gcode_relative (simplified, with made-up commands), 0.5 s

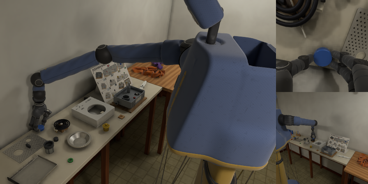R 990 -252 29, 11 0 -99, 23 97 2, 42, tips 0 -32 176, 15 33 178, -15 32 178. Base. Camera 266 954 1108, 6 -86 -51, -99 -11 8

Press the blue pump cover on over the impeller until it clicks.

G91 G1 X-16.1 Y-12.1 Z58.7 A0.1 B-6.0 C-2.1 S27.2
M100 (base) 0.0 -0.1 0.0
